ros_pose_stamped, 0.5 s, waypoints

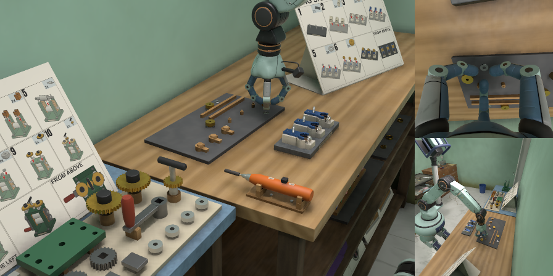R 526 -22 33, 1 -1 -100, 59 81 0, 22, tips 0 -20 132, 17 10 132, -16 10 132. Base. Camera -14 1125 584, 48 -75 -46, -85 -53 -2
pose: {position: {x: 0.5264, y: -0.0223, z: 0.0327}, orientation: {x: 0.311, y: 0.950, z: -0.002, w: 0.004}}
gripper: {position: 0.0225}
thumb: {thumb_x: 0.0000, thumb_y: -0.0195, thumb_z: 0.1324}
index: {index_x: 0.0166, index_y: 0.0097, index_z: 0.1320}
middle: {middle_x: -0.0164, middle_y: 0.0096, middle_z: 0.1320}
base: {forward: 0.0000, left: 0.0000, turn_left: 0.000}

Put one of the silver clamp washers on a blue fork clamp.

pose: {position: {x: 0.5283, y: -0.0214, z: 0.0090}, orientation: {x: 0.311, y: 0.950, z: 0.001, w: 0.007}}
gripper: {position: 0.0230}
thumb: {thumb_x: 0.0000, thumb_y: -0.0199, thumb_z: 0.1325}
index: {index_x: 0.0168, index_y: 0.0099, index_z: 0.1321}
middle: {middle_x: -0.0166, middle_y: 0.0098, middle_z: 0.1322}
base: {forward: 0.0000, left: 0.0001, turn_left: 0.000}
